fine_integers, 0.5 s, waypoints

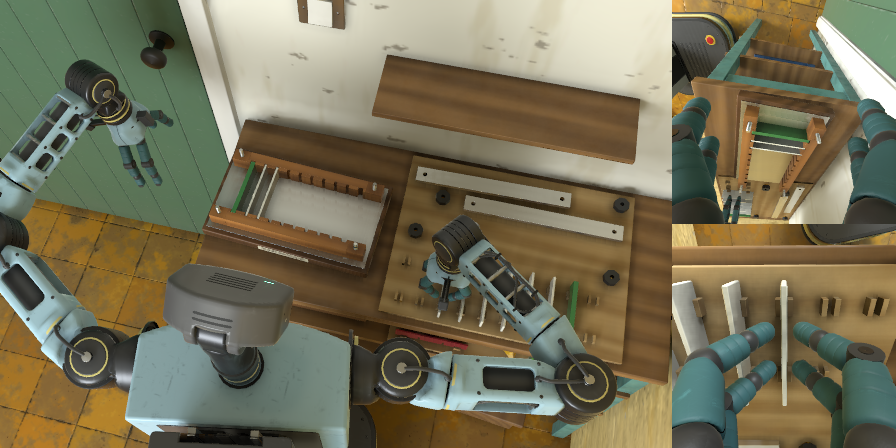R 305 -333 48, 0 0 -100, 18 98 0, 13, tips 19 -15 131, 19 15 131, -19 15 131, -19 -15 131. L 512 245 185, -1 -24 -97, 100 -1 0, 112, tips 19 66 131, 19 -66 131, -19 -66 131, -19 66 131. Base. Camera -209 -183 1409, 43 5 -90, 5 -100 -3
30491,-33330,4796,-2865,-31255,72,1345,1871,-1472,13074,1857,1493,13112,-1857,1470,13100,-1857,-1481,13118,51179,24521,18539,21087,20799,-2604,11170,1860,6610,13104,1857,-6607,13105,-1857,-6607,13105,-1857,6614,13101,0,0,0

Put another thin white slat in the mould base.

30458,-33301,4029,-2863,-31266,66,0,1872,-658,13079,1857,637,13116,-1857,707,13108,-1857,-725,13129,51173,24534,18539,21089,20800,-2604,11170,1860,6610,13104,1857,-6607,13105,-1857,-6607,13104,-1857,6614,13101,3,0,0
